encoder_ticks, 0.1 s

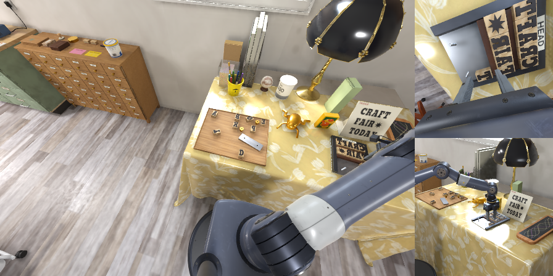R joints 47 77 28 0 75 -130, 517 -489 66, 1 0 -100, 99 -13 1, 52. Torso joints 498. Base. Camera 10 170 751, 54 15 -83, 26 -96 0
2583,2925,2361,2050,2898,574,52,498,0,0,2048

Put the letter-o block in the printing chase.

2547,2875,2461,2052,2851,651,55,498,0,0,2048
